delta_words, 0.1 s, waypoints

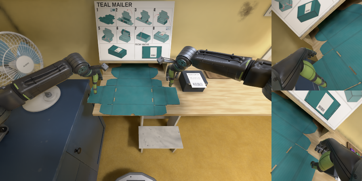R 193 494 500, -1 98 -17, 2 17 98, 40, tips 15 19 124, 21 74 125, 4 74 125, -12 75 122, -28 77 109. L -211 496 476, 0 99 -11, -3 -11 -99, 96, tips 15 12 123, 21 -106 124, 4 -106 125, -13 -107 122, -28 -104 102. Base. Head 0 49. Camera 1410, 0 75 66, 100 0 0

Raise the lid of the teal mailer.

R down 22 near 2 close 1t500500500i500501500m500500500r500500500l500500500 L left 2 down 22 near 2 ccw 1t500500500 B500500500 E503499
